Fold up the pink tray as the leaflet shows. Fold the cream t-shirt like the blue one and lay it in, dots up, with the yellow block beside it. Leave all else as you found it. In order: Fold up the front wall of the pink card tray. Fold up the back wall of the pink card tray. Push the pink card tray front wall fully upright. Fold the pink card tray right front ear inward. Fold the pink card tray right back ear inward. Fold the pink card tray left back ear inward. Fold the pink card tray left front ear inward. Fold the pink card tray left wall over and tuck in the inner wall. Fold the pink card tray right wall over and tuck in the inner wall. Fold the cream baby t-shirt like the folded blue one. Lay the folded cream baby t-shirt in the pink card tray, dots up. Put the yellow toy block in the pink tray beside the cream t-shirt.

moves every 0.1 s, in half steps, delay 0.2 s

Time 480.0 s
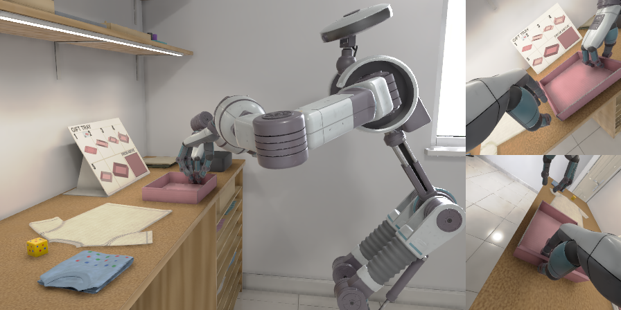C510 R462596673502600504468505405005t521546653i530570654m505573654e562583738 L466575603491600503593510464030t521467653i530417655m506416654e525530479

R498502501
hold
hold
Rt502510497i499495499
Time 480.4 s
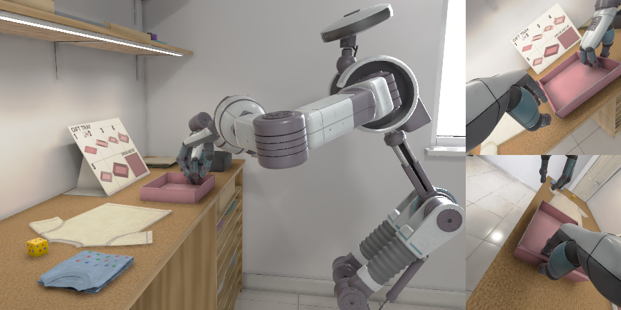C510 R460597674501600505468505405005t521545653i530570654m505573654e561582737 L466575603491599503593510464030t521467653i530417655m506416654e525530479

Rt501503499i500498500m500499500
Rt500499500i500501500m500501500
hold
Rt500499500m500501500
R500502500i500501500m500501500
Rt500497500i500503500m500503500
Rt500492500i500508500m500508500
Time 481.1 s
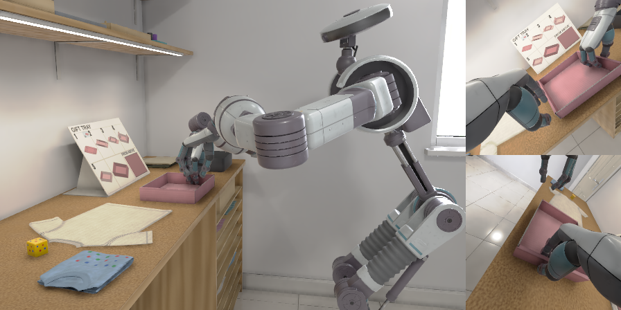C510 R460597674501600505468505405008t521544653i530571654m505574654e561582737 L466575603491600503593510464030t521467653i530417655m506416654e525530479

Rt501488500i500512500m500511500
Rt501491500i500509500m500507500
Rt501496500m500502500
hold
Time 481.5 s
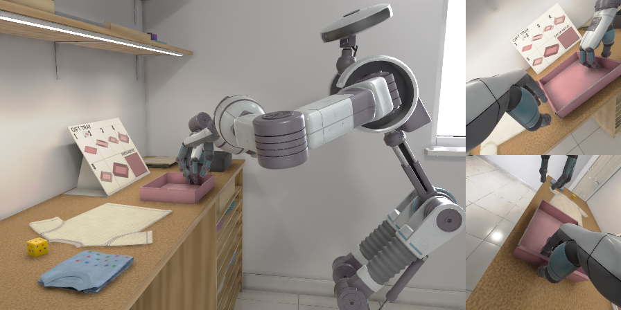C510 R460597674502600505468505406026t521535653i530581654m505583654e561582737 L466575603491600503593510464030t521467653i530417655m506416654e525530479

hold
hold
R500486500
R500470500
R500450500
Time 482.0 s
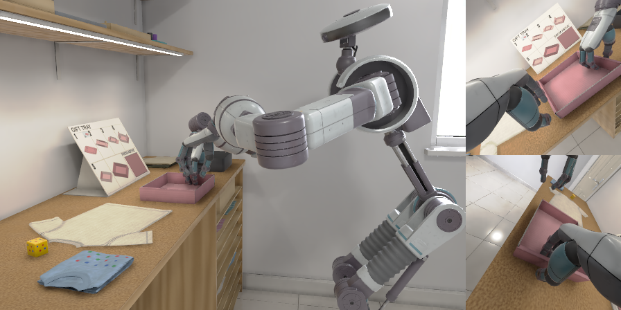C510 R460597674502600505468505405030t521533653i530583654m505583654e561582737 L466575603491600503593510464030t521467653i530417655m506416654e525530479

R500442500
R499444498500506500500
R502456496500514500500
R506476495498522501500
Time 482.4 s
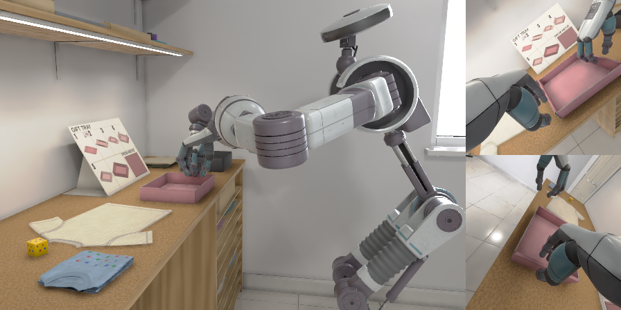C510 R460585674501600505466505406030t521533653i530583654m505583654e557578738 L466575603491600503593510464030t521467653i530417655m506416654e525530479

R509488495498530504500
R511494494498534504500
R509494492500534503500
R508494491498532501500
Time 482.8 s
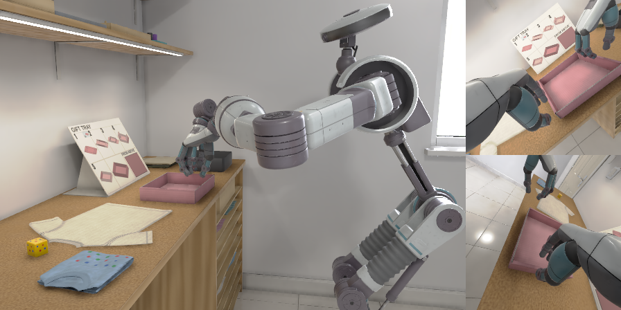C510 R461582673500600504451504413030t521533653i530583654m505583654e559579739 L466575603491600503593510464030t521467653i530417655m506416654e525530479

R508496491498532504500
R509494492498534504500
R511496494500534503500
R508494494500532503500
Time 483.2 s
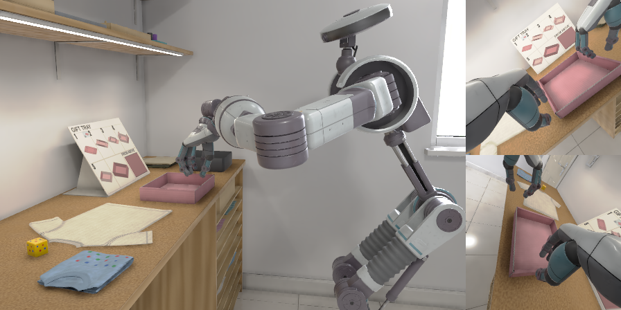C510 R463581671499600503431501428030t521533653i530583654m505583654e564582740 L466575603491600503593510464030t521467653i530417655m506416654e525530479

R509494492498532504500
R509494492498534504500
R509494492500534503500
R508494491500532503500
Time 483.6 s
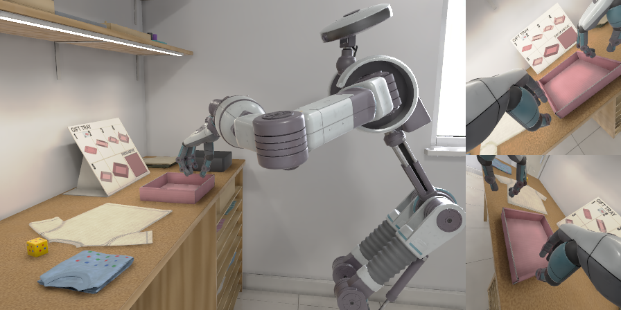C510 R465579670497600502415499447030t521533653i530583654m505583654e567585739 L466575603491600503593510464030t521467653i530417655m506416654e525530479

R508496491500532503500
R509496492500534503500
R509494492501534504500
R509494492501532504500
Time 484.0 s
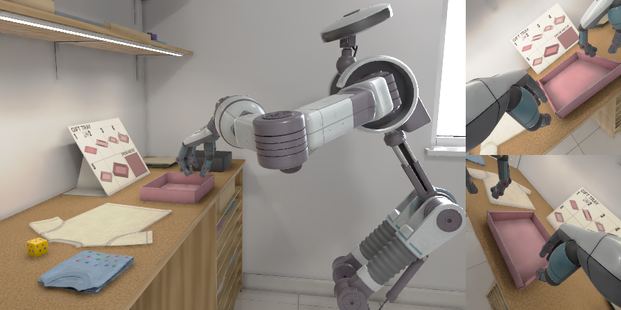C510 R467578668496600501404496472030t521533653i530583654m505583654e568589736 L466575603491600503593510464030t521467653i530417655m506416654e525530479

R509494492500532503500
R508496494500534503500
R506496492500534503500
R508496491500532503500
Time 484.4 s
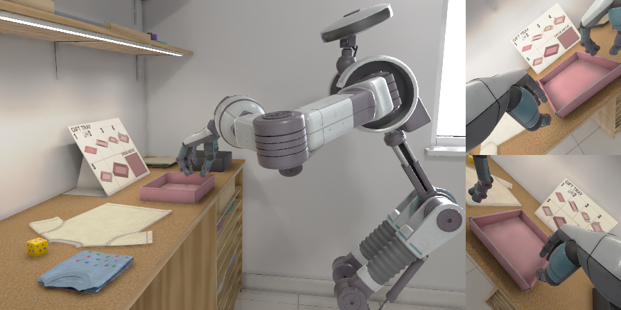C510 R469577667493600502400493497030t521533653i530583654m505583654e567592731 L466575603491600503593510464030t521467653i530417655m506416654e525530479

R508494491500532503500
R508494491500534503500
R508494494501532502500
R506496495501526502500
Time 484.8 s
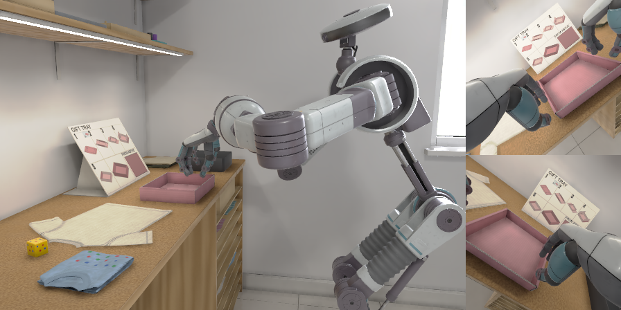C510 R470576665492600502402491518030t521533653i530583654m505583654e566594727 L466575603491600503593510464030t521467653i530417655m506416654e525530479

R505498496501520502500
R503498497
hold
hold
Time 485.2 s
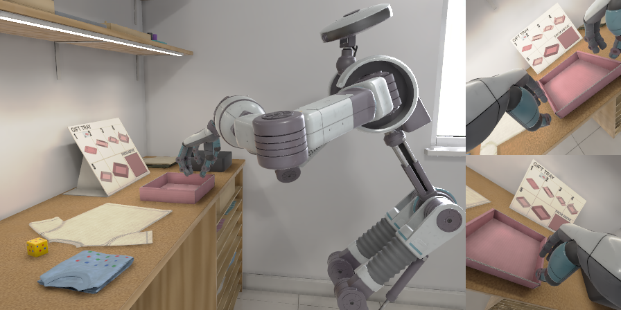C510 R472575664490599503407490535030t521533653i530583654m505583654e562596721 L466575603491600503593510464030t521467653i530417655m506416654e525530479

R500502500500500500500
hold
R500500500 B500502500
B501505500
B501509500
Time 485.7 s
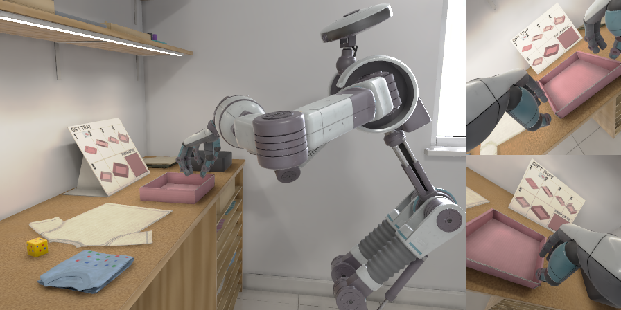C510 R472575665490599503407490535030t521533653i530583654m505583654e562596721 L466575603491600503593510464030t521467653i530417655m506416654e525530479

B501513500
B502516500
B502519500
B502523501
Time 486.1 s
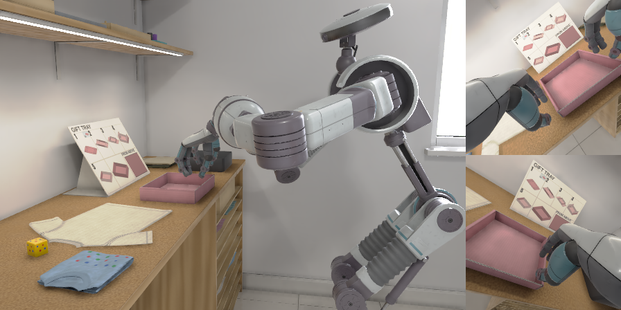C510 R470575661491599503407490535030t521533653i530583654m505583654e561596716 L465575599491600503593510464030t521467653i530417655m506416654e523530474

B503526501
B504529500
B504531500
B503533500
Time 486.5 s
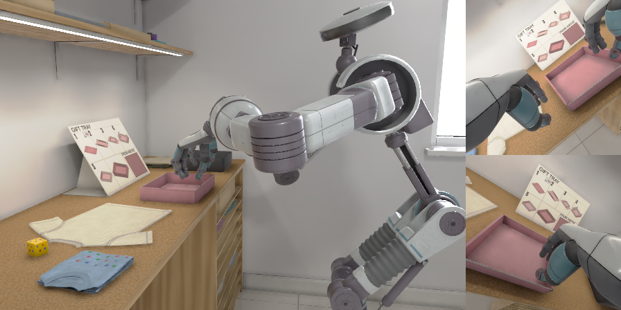C510 R468575651490599503407490535030t521533653i530583654m505583654e558596706 L462575589490599503593510465030t521467653i530417655m506416654e521530464

B503535501
B504537501
B505538501
B505539500
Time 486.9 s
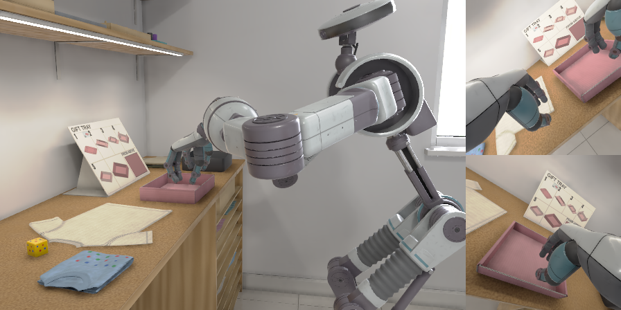C510 R464575639491599503407490535030t521533653i530583654m505583654e555596695 L459575577491600503593510465030t521467653i530417655m506416654e518530453

B504540500
B504541500
B504541501
B504540501
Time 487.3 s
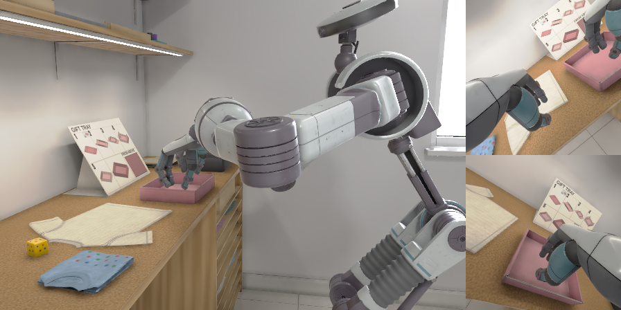C510 R459575621491600503407490535030t521533653i530583654m505583654e549596675 L454575559491600503593510465030t521467653i530417655m506416654e512530433

B504539501
B505538500
B505537500
B504535500
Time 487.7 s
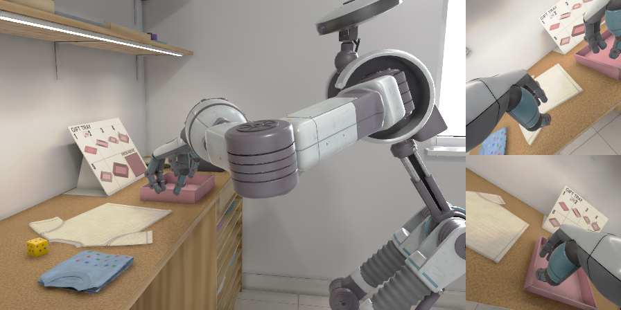C510 R455575606491599503407490535030t521533653i530583654m505583654e546596663 L450575544491600503593510465030t521467653i530417655m506416654e510530421

B503533501
B503531501
B503528500
B503525500
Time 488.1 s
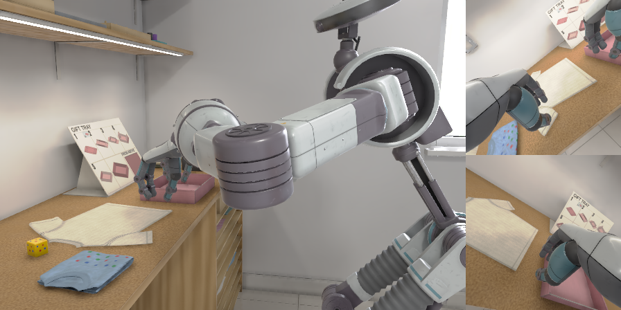C510 R451575591491599503407490535030t521533653i530583654m505583654e541596648 L446575530491600503593510465030t521467653i530417655m506416654e505530406

B503522500
B502519501
B501516500
B501512500
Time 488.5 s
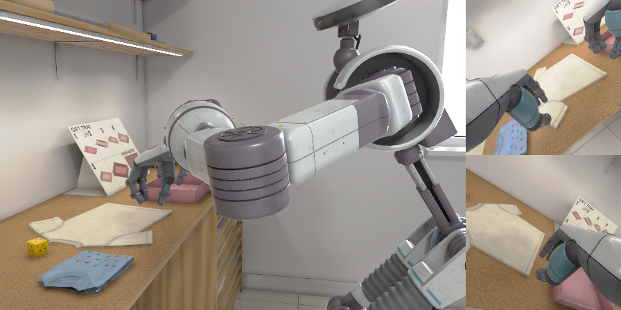C510 R448575580491599504407490535030t521533653i530583654m505583654e538596636 L443575518491600503593510465030t521467653i530417655m506416654e502530394

B501509500
hold
hold
hold
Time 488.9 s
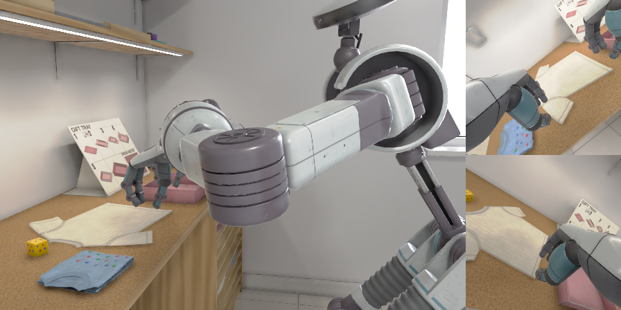C510 R447575575490599504407490534030t521533653i530583654m505583654e537596632 L442575513491599503593510465030t521467653i530417655m506416654e501530390

hold
hold
hold
hold
